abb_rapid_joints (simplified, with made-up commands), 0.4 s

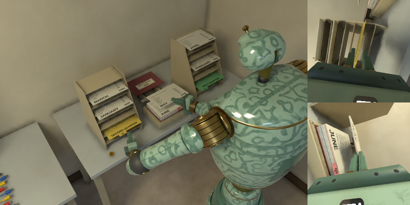R joints 49 18 -94 79 -35 -60 -138, 552 2 932, 93 35 -12, 13 0 99, 3. L joints 44 46 -103 63 67 68 65, 531 325 874, 94 -34 1, 0 -1 -100, 22. Torso joints 424. Base. Camera -390 722 2041, 62 -38 -69, -57 -82 -6
T_ROB_R: MoveAbsJ [48.6,17.8,-94.2,79.1,-35.3,-60.2,-137.5], v10, fine, tool0;
T_ROB_R: g_MoveTo 3.2;
T_ROB_L: MoveAbsJ [44.2,45.8,-102.7,62.6,66.8,68.5,65.0], v10, fine, tool0;
T_ROB_L: g_MoveTo 22.2;
Set_torso [424.4];
Set_base [0.0,0.0,0.0];

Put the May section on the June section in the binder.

T_ROB_R: MoveAbsJ [47.1,15.9,-94.9,73.9,-39.2,-59.3,-133.5], v60, fine, tool0;
T_ROB_R: g_MoveTo 0.0;
T_ROB_L: g_MoveTo 22.8;
Set_base [0.0,-0.1,0.0];
